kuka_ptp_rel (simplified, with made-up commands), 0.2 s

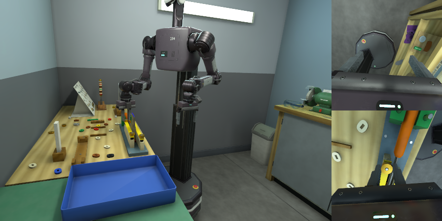R joints 3 7 -36 97 50 -99 89, 405 -97 883, 0 0 -100, -98 22 0, 27. L joints -47 -3 2 135 7 -88 59, 222 241 911, 0 0 -100, 93 -36 0, 110. Torso joints 869. Base. Camera 1120 819 1252, -75 -62 -26, -65 76 5

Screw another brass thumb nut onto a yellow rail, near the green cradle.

R: PTP_REL {A1 0.23, A2 0.23, A3 -0.65, A4 -0.07, A5 1.33, A6 0.20, A7 2.22}
R: GRIP(40.0)
L: PTP_REL {A1 0.06, A2 0.03, A3 -0.01, A4 -0.03, A5 0.00, A6 -0.05, A7 0.02}
